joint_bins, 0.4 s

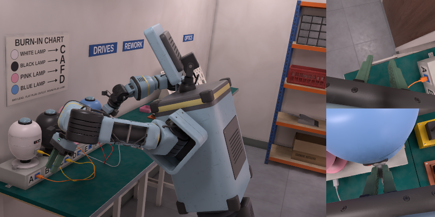R joints 127 42 -114 96 -107 59 -118, 626 -245 159, 49 -1 -87, -1 -100 0, 11. L joints 143 59 -125 121 -105 89 -59, 462 375 183, 22 40 -89, 88 -48 0, 34. Torso joints 443. Base. Camera -322 1352 807, 34 -90 -28, -92 -38 10

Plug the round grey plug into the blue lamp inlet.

129 131 128 137 124 130 134 0 129 129 128 130 128 129 128 78 128 128 128 128
